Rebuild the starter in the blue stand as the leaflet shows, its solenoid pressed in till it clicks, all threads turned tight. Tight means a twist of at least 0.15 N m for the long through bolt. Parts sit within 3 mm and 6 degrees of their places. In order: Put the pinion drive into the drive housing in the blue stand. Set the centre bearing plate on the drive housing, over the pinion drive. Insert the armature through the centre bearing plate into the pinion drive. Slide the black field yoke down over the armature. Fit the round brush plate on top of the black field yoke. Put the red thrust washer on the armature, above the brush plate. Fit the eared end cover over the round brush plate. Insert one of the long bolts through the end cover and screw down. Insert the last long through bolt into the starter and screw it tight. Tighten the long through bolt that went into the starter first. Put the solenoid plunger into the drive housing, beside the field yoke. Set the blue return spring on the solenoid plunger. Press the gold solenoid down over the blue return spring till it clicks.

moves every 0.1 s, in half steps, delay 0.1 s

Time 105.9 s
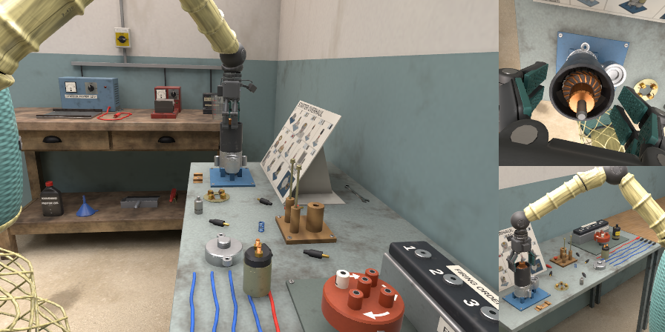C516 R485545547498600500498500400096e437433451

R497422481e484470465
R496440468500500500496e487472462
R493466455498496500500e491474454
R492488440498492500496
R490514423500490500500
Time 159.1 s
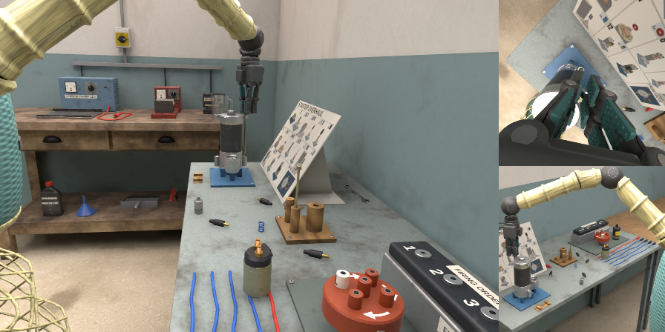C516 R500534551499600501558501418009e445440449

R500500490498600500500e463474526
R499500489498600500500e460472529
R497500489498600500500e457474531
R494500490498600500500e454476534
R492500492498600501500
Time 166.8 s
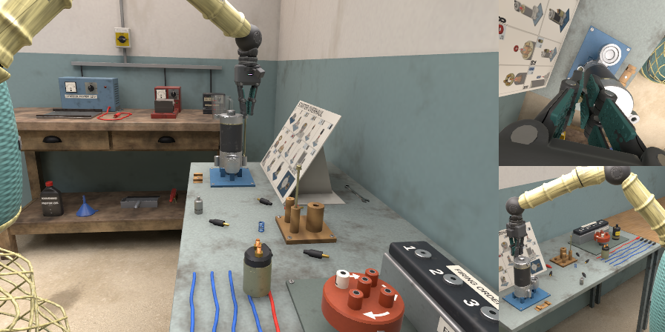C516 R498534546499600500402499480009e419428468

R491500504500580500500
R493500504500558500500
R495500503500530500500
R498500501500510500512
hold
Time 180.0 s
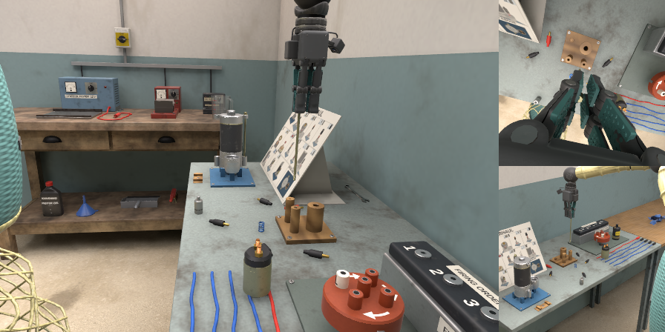C516 R530515440500600499515499401009e436429371

R478468540500458500500
R467464558500442500500e505504503
R456468576500432502500e508504508
R449476586500428500500e512504517
R446480594500428500500e513502524
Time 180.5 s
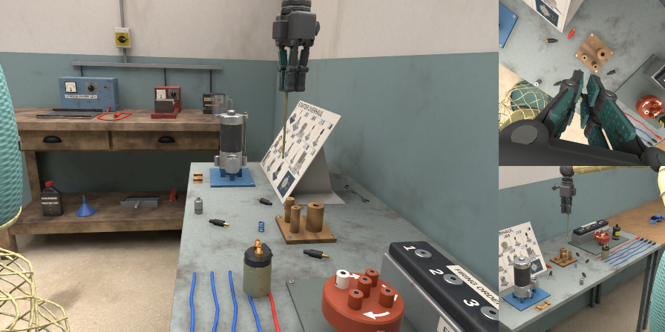C516 R523506453500600499555500416009e436428373

R444482593500428500500e514504528
R446482594502428500500e515504533
R446484594501430502500e517504537
R445482595500430500500e519504540
R445484595500428500500
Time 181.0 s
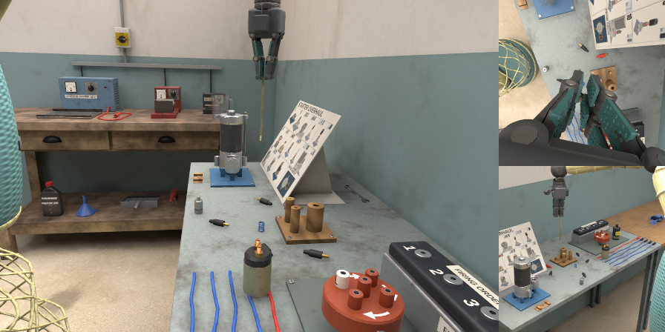C516 R509501479500600500595500470009e439428381

R444484593502428500500
R446482594502428500500
R446482594500430500500e517508556
R445482595500428502500e518512558
R445484595501428502500e515512562
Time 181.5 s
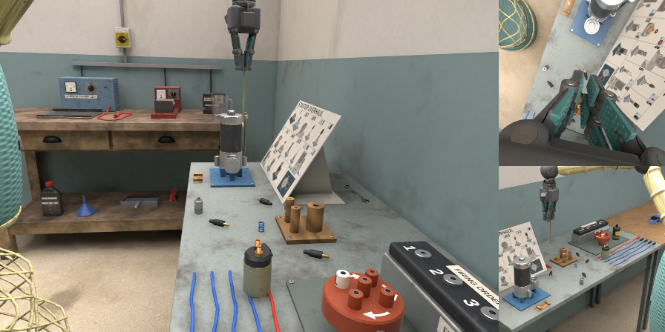C516 R494496504500600500593500536009e443429395

R446484594502428500500e513510565
R446482594502428500500e510510568
R444482593500430500500e509512572
R447484590500432500500
R450486584502434500500
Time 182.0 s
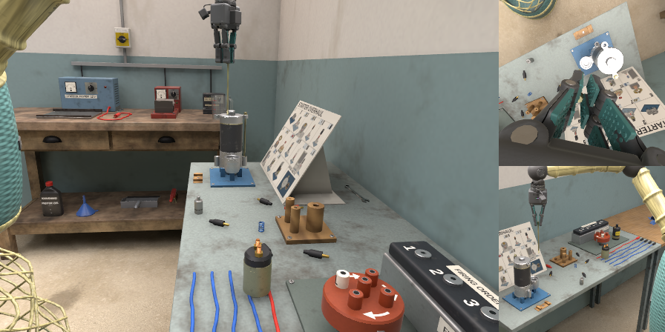C516 R479491530499600500550501587009e446432414

R461490566502446500500
R471496548502462500500
R484506529500478500500
R492514515500490500500
R497512505
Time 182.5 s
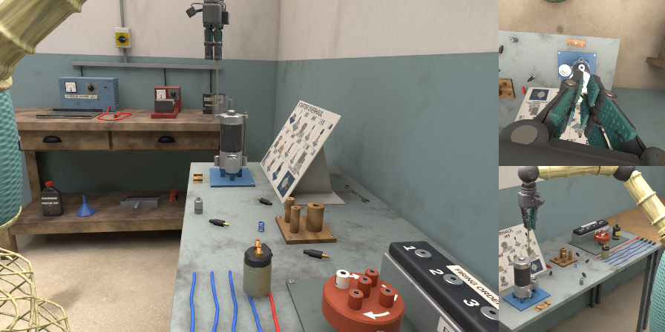C516 R470490546499600500509500600009e447435428

hold
hold
hold
R500510500e508508494
R500522498502500499500
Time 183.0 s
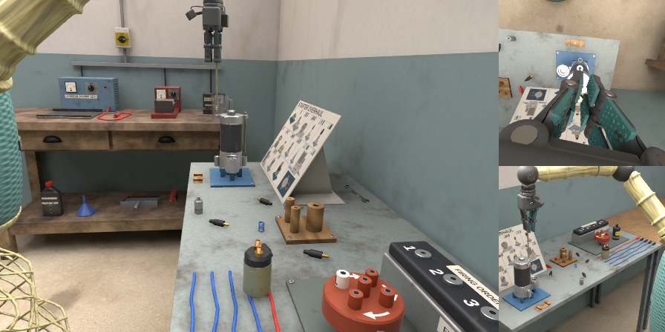C516 R469491547499600500507500600009e447435428

R502526499
R500520498500498500500
R498520500500490500500
R498524500500480500500
R499528498500472500500
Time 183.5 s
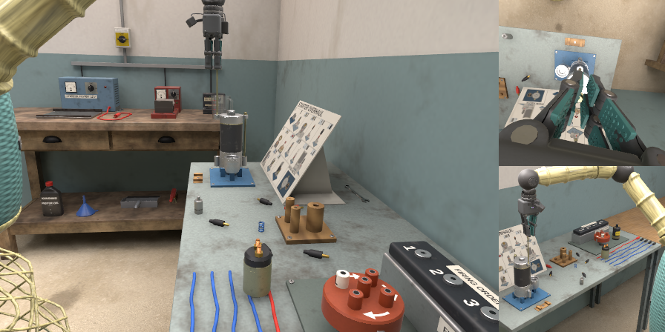C516 R470497546499600501504499600009e450437427

R499530496500468500500
R501528496500466500500
R501528496500466500500e522528495
R501532496500464500500
R500532498500464500500
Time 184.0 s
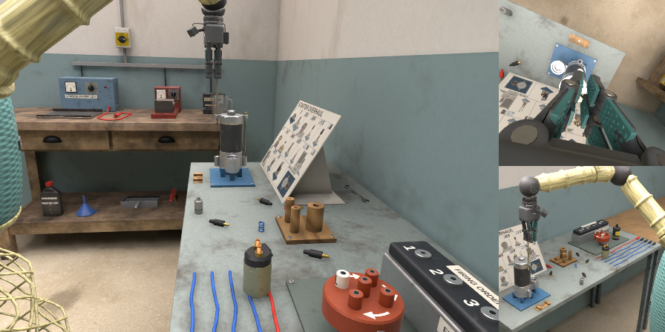C516 R470505545499600501475499597009e454443425

R500530498500464500500
R501532496500464500500
R501532496500464500500
R503532497500464500500
R502530499500464500500e519528499
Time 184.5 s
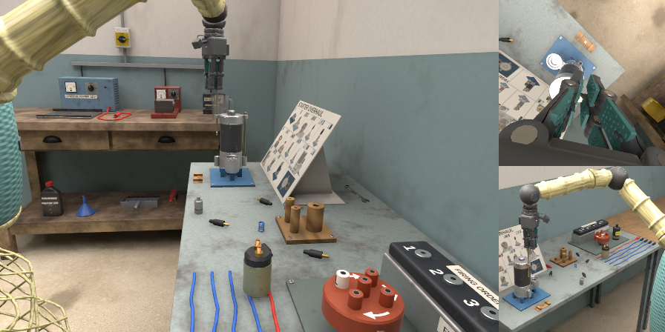C516 R470514544498600500444499583009e459449424

R500528498500466500500e519528499
R501530496500466500500e517526498
R502528499500466500500e515524498
R502530499500466500500
R502530499500466500500
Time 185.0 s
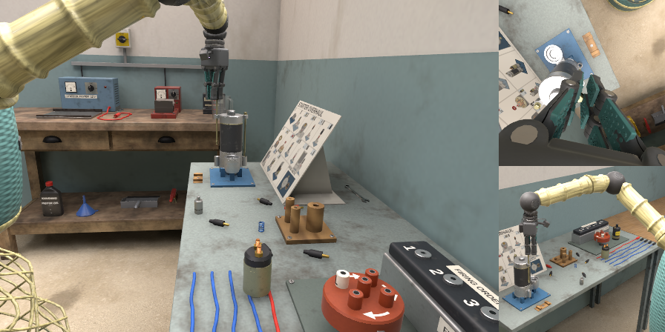C516 R471522544498600500420499560009e463456424

R502530499500466500500
R502528499500468500500
R500524500500478500500
R500518500500490500500
R500516500
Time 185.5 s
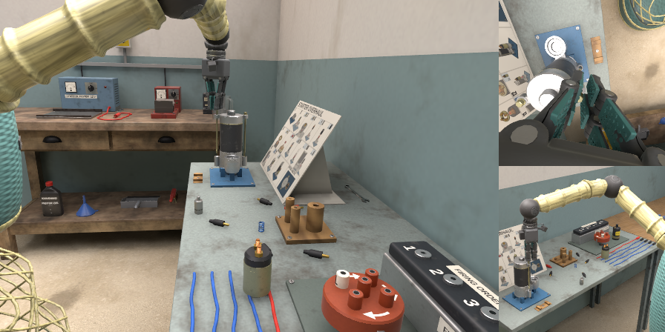C516 R472530543498600500406498534009e466462424

R500514500
R500508500
hold
hold
R496500501500522498500e498498500
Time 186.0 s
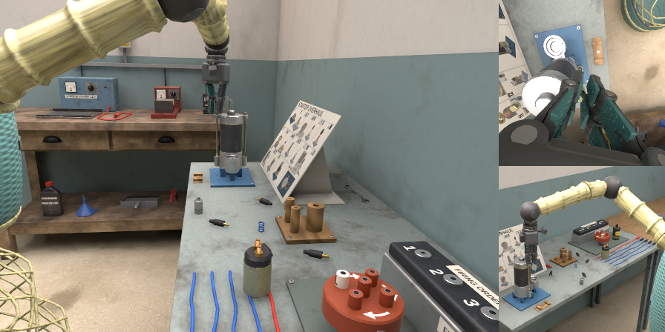C516 R472533543498600500406498533009e467463424

R493500502500548498500
R490500506500574498500
R490500508500592500500e481466512
R491500510500602500500e480466515
R493500511500606500500e475462518
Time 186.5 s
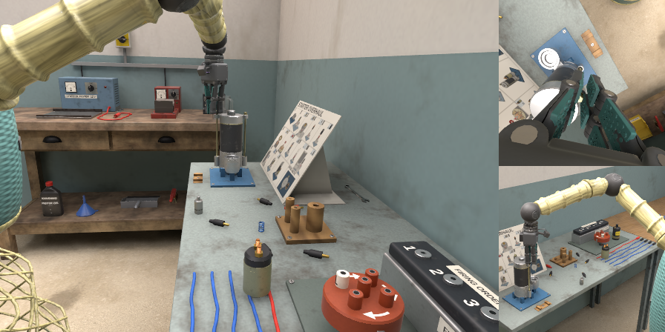C516 R470533544499600500434499575009e464458425

R495500513500608500500e472462522
R497500514500608500500e471462524
R501500513500608500500e469462525
R503500513500608500500e466462527
R505500512500608500500e465462526
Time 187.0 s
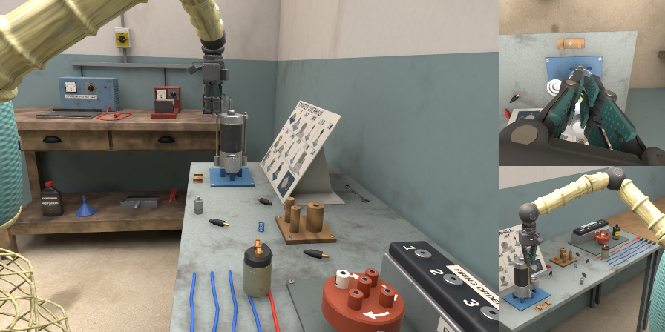C516 R470533547500600500528500596009e457447430

R508500510500608500500e464460528
R508500508500608500500e462460528
R511500505500608500500e460462527
R512500503500606500500e458464529
R510500500499604498500e456464528
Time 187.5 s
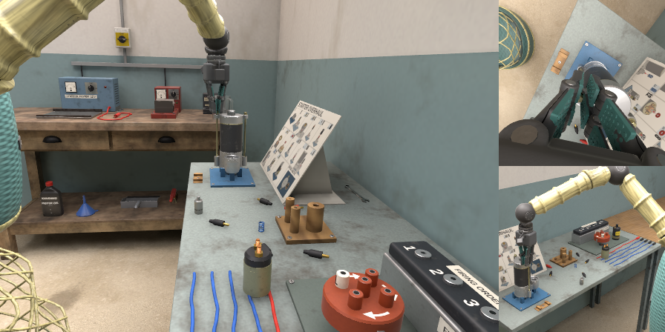C516 R472533549499600500596501526009e447437438

R509500498499588498500
R507500498499564498500
R502500499498536500500
R500500500500514500512
R500500500
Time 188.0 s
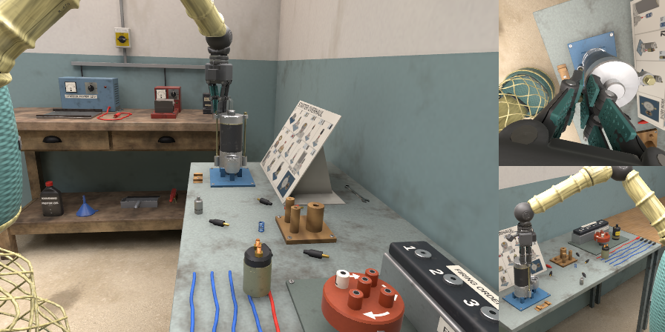C516 R474533549499600499591500458009e438430443

hold
hold
R500498500500496500500
R498498501500480500500
R495498503500458500500
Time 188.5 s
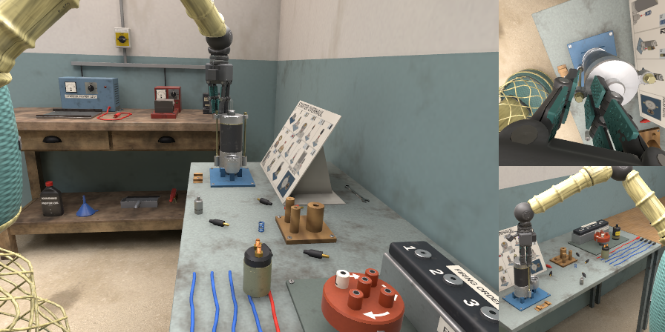C516 R474533549499600499591500460021e439431443

R491498502500430500500e532524479
R490500500500408500509e542534473
R488500497500398500500e542536473
R488500497500396500500e541538475
R488500497500396500500e539538475
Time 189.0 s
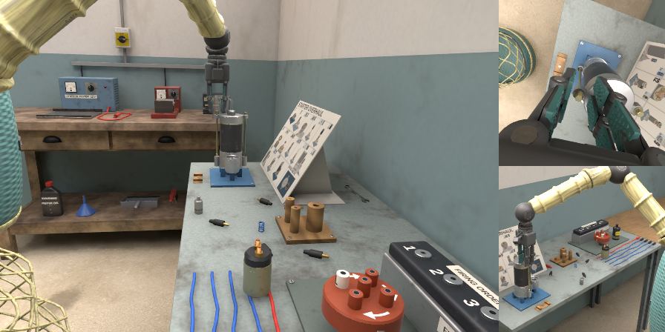C516 R472533549499600499597501524030e446437438

R489502493500396500500e537538474
R492500492500394500500e535538474
R494500490500394500500e535538476
R494500490500396500500e533538477
R497500489500396500500e531538477
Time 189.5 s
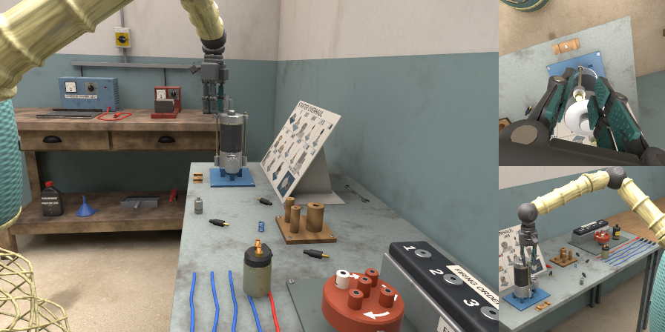C516 R470533547500600500524500597030e458449430

R501500488500396500500e530540479
R503500488500396500500e528540480
R504502491500396500500e525540484
R506502491500398500491e524538487
R506502493500416500500e519530490
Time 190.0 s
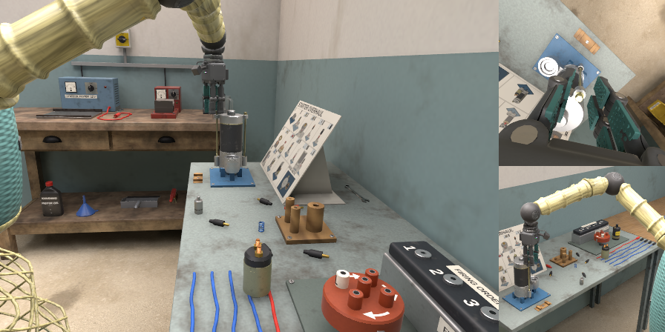C516 R470533544500600500440500580030e464458425

R503502495500438500500e514522495
R502500500500466500500
hold
R498500500
R498500500500500500500
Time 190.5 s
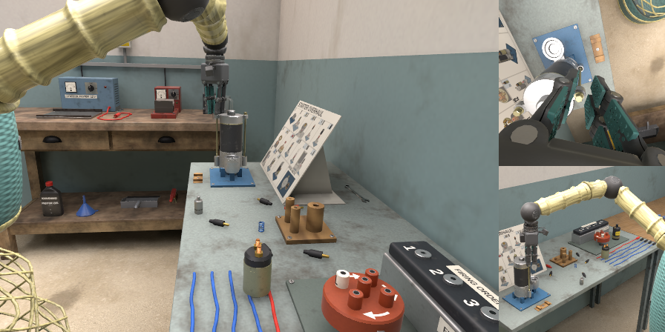C516 R471533543499600500410499543021e467463423

hold
hold
R500500500500500500479
hold
hold
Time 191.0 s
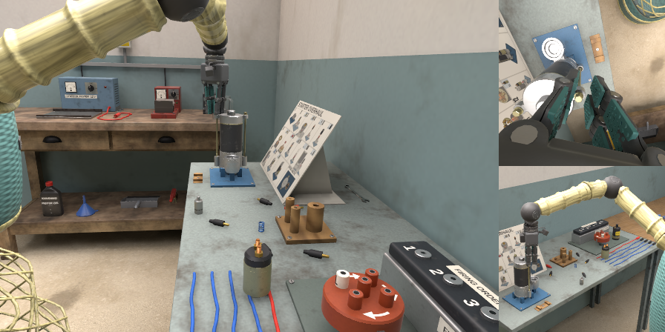C516 R471533543499600500410499543013e467462423

hold
R498500501498510500500
R495498503498530501500
R493498504498554501500e489484510
R492498506500580500500
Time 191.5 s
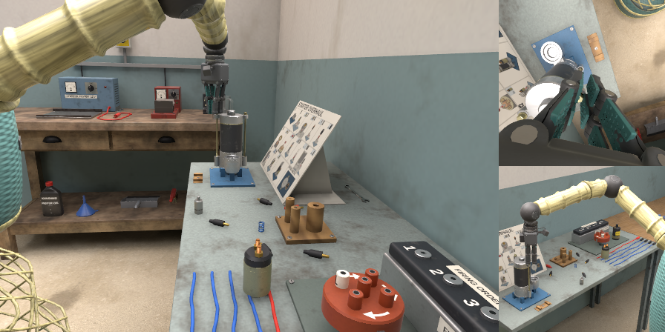C516 R471533543499600499417500556009e466461424

R491498510500598500500e478466513
R493498511500604500500e477464517
R495498511500604500500e475464518
R497498512500604500500e472462520
R501498513500606500500e470462521
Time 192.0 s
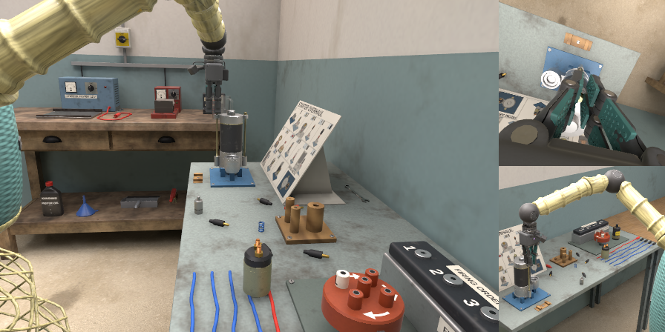C516 R470533546499600499494500600009e461453428

R503498513500606500500e469462523
R505500512500606500500e467462523
R506500510500604500500e465460524
R508500508500604500500e463462524
R509500506498604500500e461462525
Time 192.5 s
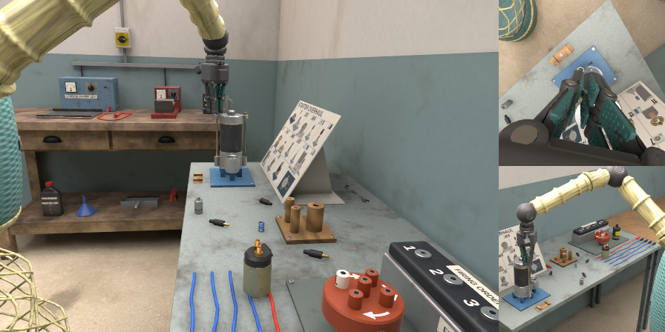C516 R471533549498600500580501559009e452443434

R511500505498604500500e460462527
R510500500499604498500e458462527
R510500500499594498500
R509500498498574500500
R504498499500548500500
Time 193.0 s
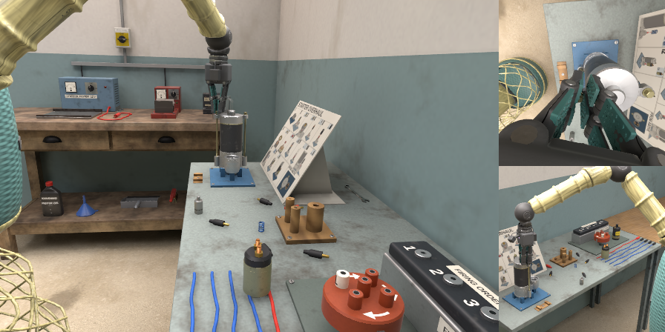C516 R474533549499600500596501472009e442433441

R502498499500522498500
R500498500500504498512
R500498500500500500500
hold
hold
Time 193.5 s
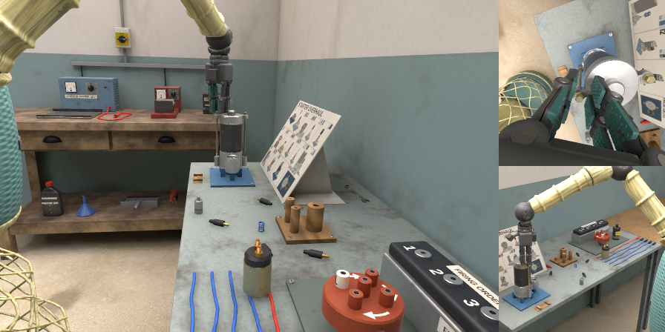C516 R474533549499600500590501457021e438430442

R498500501500490500500
R496498501500468500500
R493498502500444500500
R491500502500418500500e536530478
R490502500500402500509e544538474
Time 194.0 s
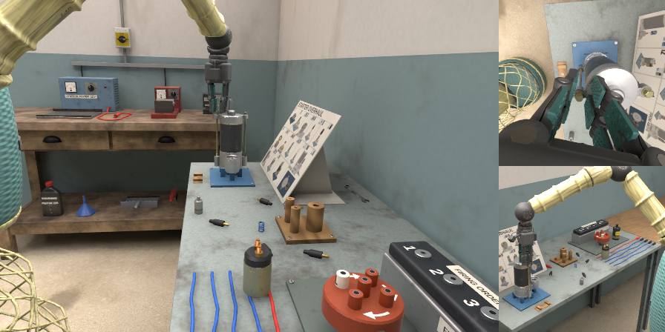C516 R473533549499600500599501486021e441432441

R488500497500396500500e544540472
R489500495500396500500e540538473
R489500495500396500500e537538476
R491500494500396500500e537538476
R492500490500396500500e535538476
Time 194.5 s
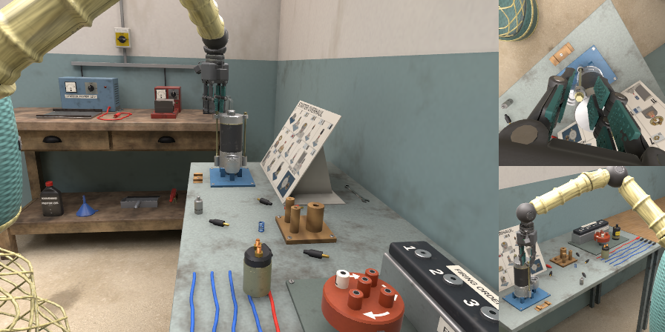C516 R470533548499600500567501574030e452442434

R494500490500396500500e533538477
R497500489500396500500e530540479
R499500489500396500500e528538480
R502500490500394500500e528538480
R502500490500396500500e527538484
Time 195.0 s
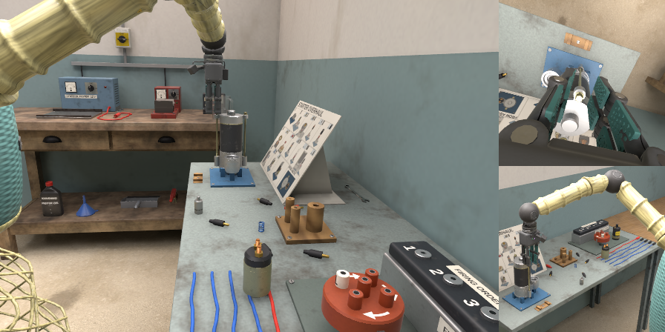C516 R470533545499600499475500597030e461453428

R504502491500396500500e525538484
R506502493500406500491e519534488
R506502493500426500500e515526491
R503500497500452500500e509516496
R500500500500478500500
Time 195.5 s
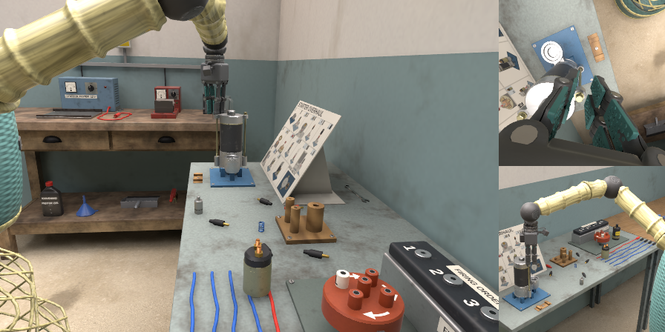C516 R471533543500600499412500547021e466462424

hold
hold
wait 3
R500500500500500500479
hold
hold
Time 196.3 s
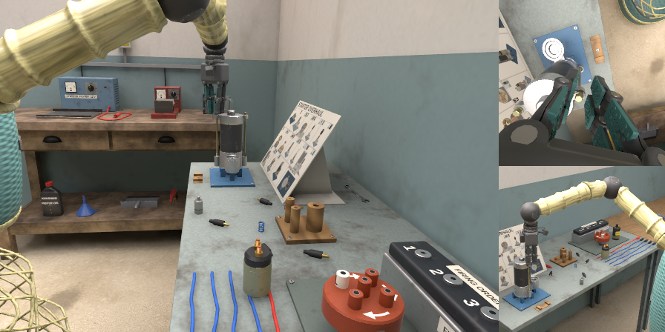C516 R471533543499600500409500542020e467463424

hold
R498498501500510500500
R496498501500530502500
R493498504500556502500
R492498506500582500500e483474510
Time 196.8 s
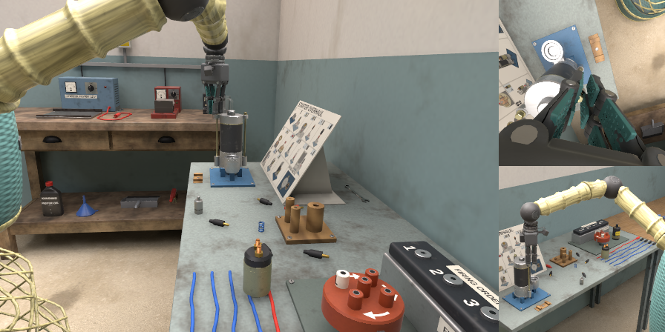C516 R471533543499600499414499551009e466462424

R492498508500598500500e480470514
R493498511500604500500e477466517
R495498511500604500500e475462518
R497498512500604500500e472462520
R499498512500604500500e472462522
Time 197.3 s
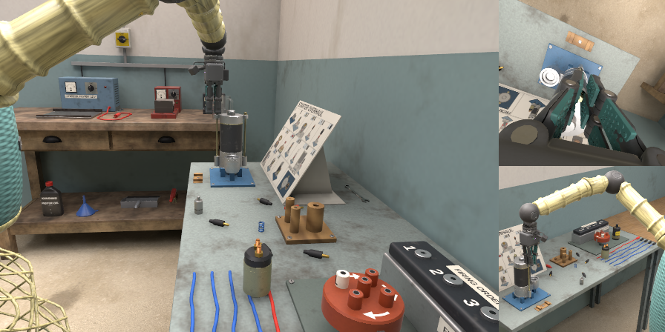C516 R470533546499600500485500599009e461453428

R503498511500604500500e469462523
R505500512500606500500e467462523
R506500510500604500500e465462524
R508500508500604500500e465460524
R509500506498604500500e463462526
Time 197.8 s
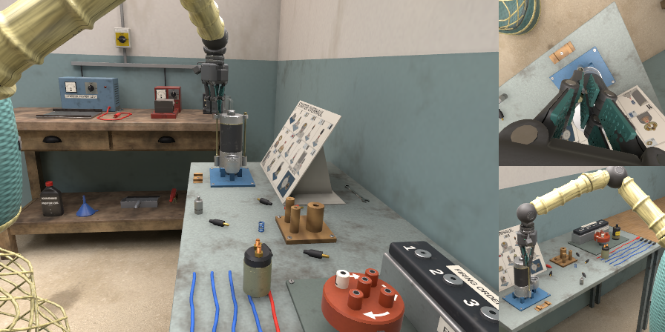C516 R471533548499600500574501567009e452443433

R510500502498604500500e461462525
R510500500500604500500e456462526
R511500499500594500500e459466525
R507500498498574500500e466474520
R504500499499548498500
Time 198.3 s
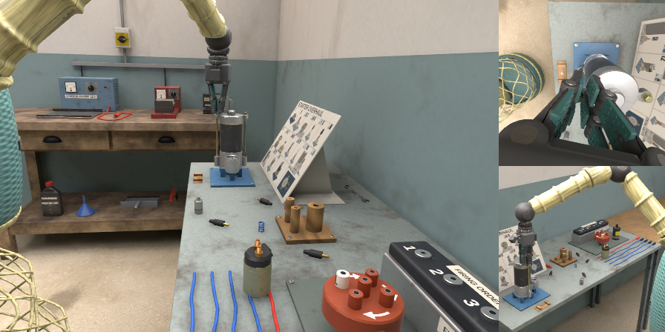C516 R473533549499600501598502478009e442433440

R502498499499522498500
R500498500498506500512
R500498500500500500500
hold
hold
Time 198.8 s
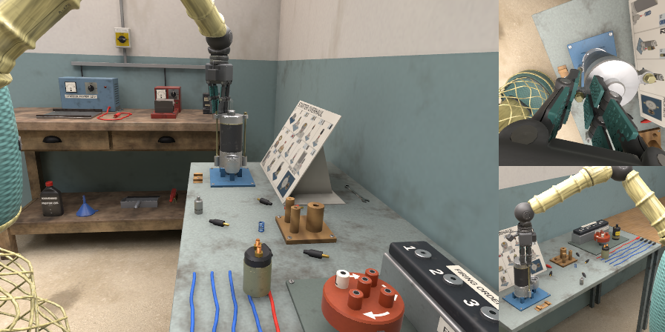C516 R474533549499600500590501457021e439431442

R498500501500490500500
R496500501500468500500
R494498500500444500500
R491500502500418500500e538530479
R487500501500402500509e546540474
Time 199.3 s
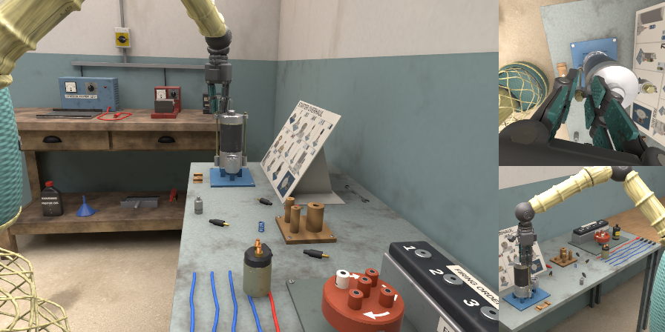C516 R473533549499600500598501478021e441433440

R488500499500398500500e544540474
R489500495500396500500e539538475
R489500493500396500500e537538476
R491500494500396500500e535540476
R494500490500396500500e535540476
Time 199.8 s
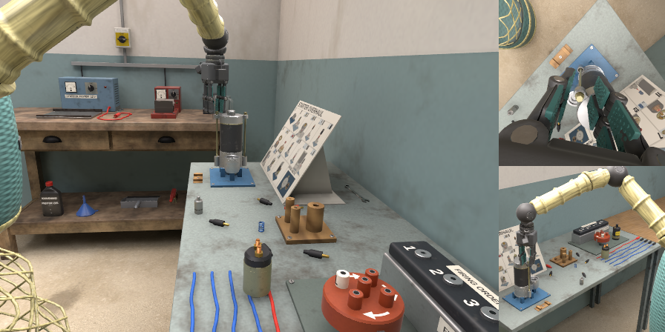C516 R470533548499600500574501567030e453443434

R495500488500396500500e533538477
R497500489500396500500e530538479
R499500489500396500500e527538482
R500500490500396500500e527538482
R502500490500396500500e525538484
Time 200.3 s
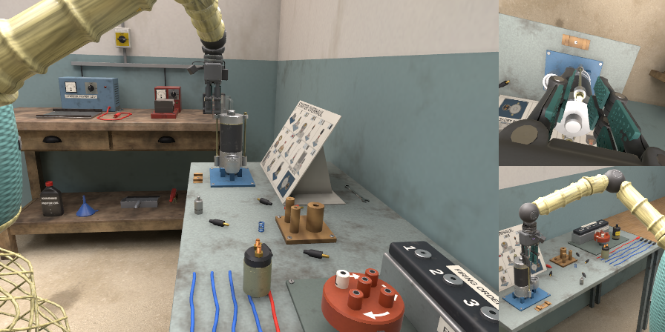C516 R469533546499600500485500599030e461453428

R504502491500396500500e524538487
R506502493500404500491e519534488
R508502494500426500500e515526491
R503500497500452500500e509516496
R500500500500478500500
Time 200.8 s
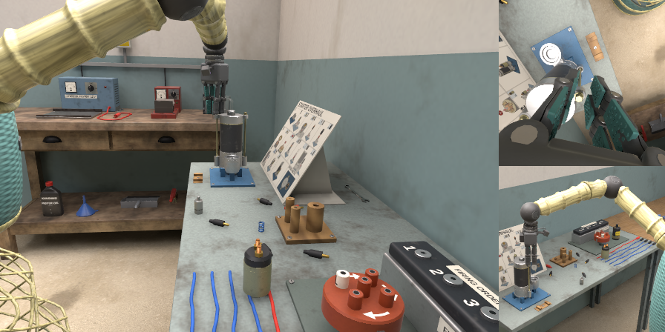C516 R471533543499600500414499551021e467462424

hold
hold
hold
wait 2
R498500500500500500479
hold
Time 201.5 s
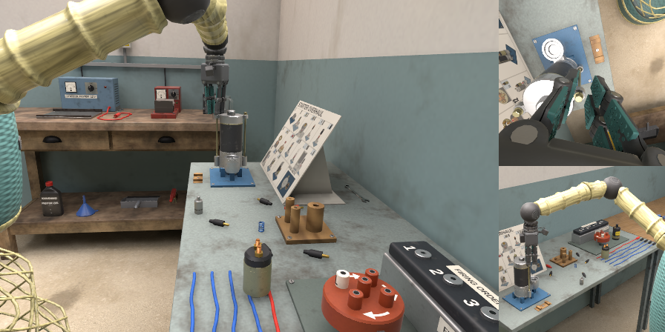C516 R471533543499600499410499543021e467463424

hold
hold
hold
hold
R498498501500510500500
R495498503500530500500
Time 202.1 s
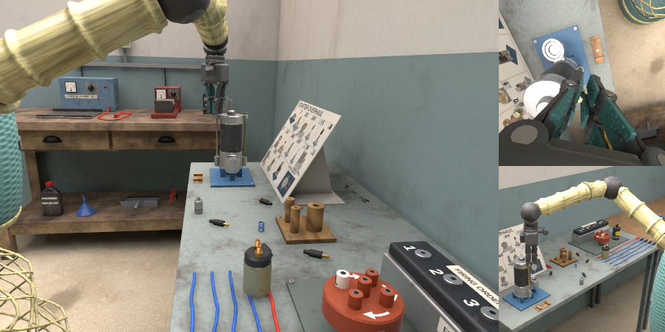C516 R471533543499600499410499543009e467463423

R493500504500556500500
R492500508500582500500e485474511
R491500510500598500500e482472514
R495500511500602500500e477466517
R497500512500604500500e475464518
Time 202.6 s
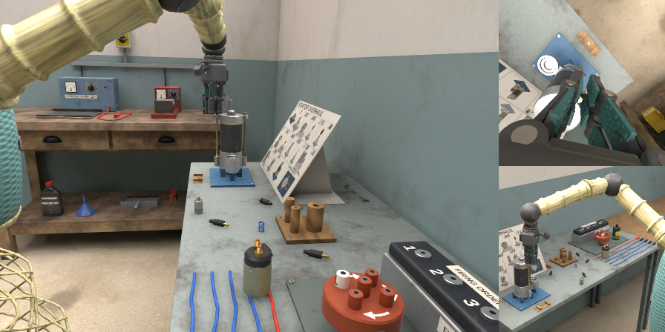C516 R470533544499600500449500586009e464457426

R499500512500604500500e474464520
R501500513500604500500e472462522
R503500511500606500500e469462523
R506500510500604500500e467462523
R508500508500604500500e467462523
